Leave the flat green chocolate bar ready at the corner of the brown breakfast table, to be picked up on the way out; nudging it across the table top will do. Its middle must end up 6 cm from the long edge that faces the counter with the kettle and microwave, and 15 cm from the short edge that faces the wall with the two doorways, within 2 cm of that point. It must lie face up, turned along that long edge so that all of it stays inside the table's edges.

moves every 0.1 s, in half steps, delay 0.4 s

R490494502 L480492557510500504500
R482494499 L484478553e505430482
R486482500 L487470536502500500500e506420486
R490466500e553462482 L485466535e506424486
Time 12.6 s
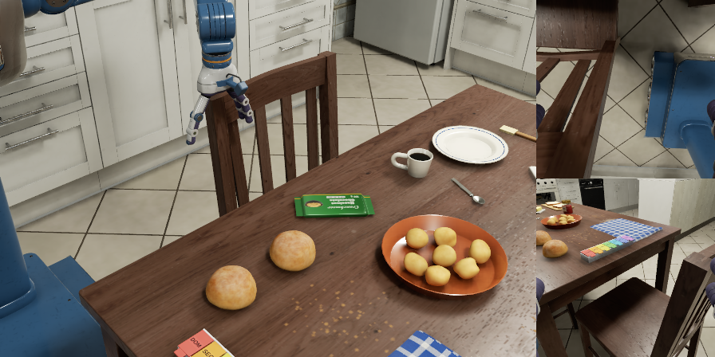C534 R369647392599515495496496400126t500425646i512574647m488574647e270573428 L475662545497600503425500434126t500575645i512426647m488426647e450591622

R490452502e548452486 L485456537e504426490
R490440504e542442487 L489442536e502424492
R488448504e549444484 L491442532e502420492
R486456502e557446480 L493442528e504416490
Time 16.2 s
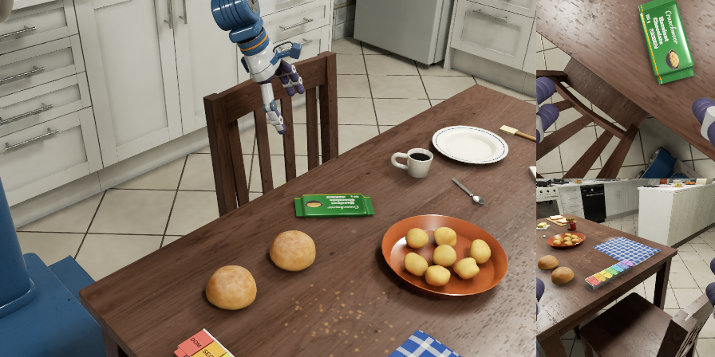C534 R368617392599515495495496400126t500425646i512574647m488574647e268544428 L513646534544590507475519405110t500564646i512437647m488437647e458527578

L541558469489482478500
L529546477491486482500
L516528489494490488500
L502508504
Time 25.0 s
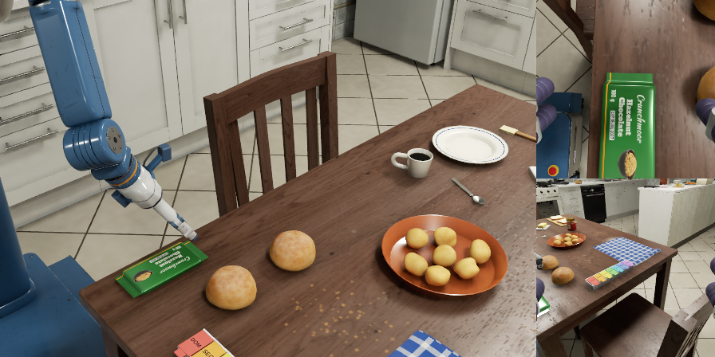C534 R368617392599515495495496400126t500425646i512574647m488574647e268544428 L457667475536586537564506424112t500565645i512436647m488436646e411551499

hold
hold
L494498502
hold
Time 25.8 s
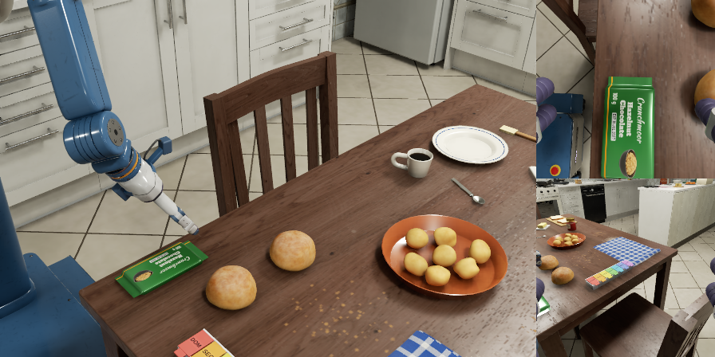C534 R368617392599515495495496400126t500425646i512574647m488574647e268544428 L457665475536585538564507424112t500565645i512436647m488436646e410549499

hold
hold
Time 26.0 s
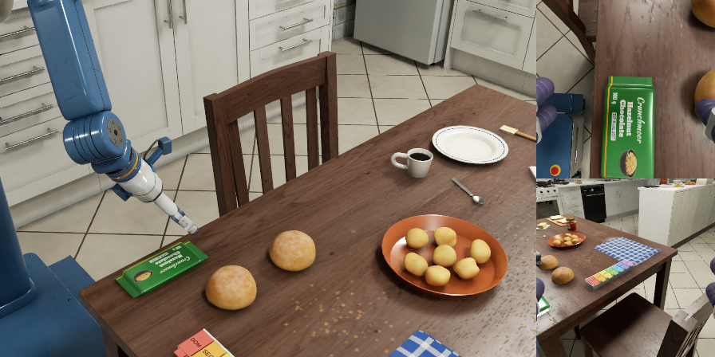C534 R368617392599515495495496400126t500425646i512574647m488574647e268544428 L457665475536585538564507424112t500565645i512436647m488436646e410549499

hold
hold
hold
hold
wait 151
done
